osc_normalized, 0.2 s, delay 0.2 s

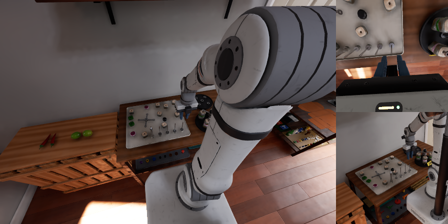R 392 -51 1013, 0 0 -100, 0 -100 0, 24. Base. Camera 0 133 1527, 65 -14 -74, -22 -98 0

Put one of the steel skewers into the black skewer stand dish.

[-0.003, 0.003, -0.178, 0.000, 0.000, 0.000, 0.56, 0.000, 0.000, 0.000]
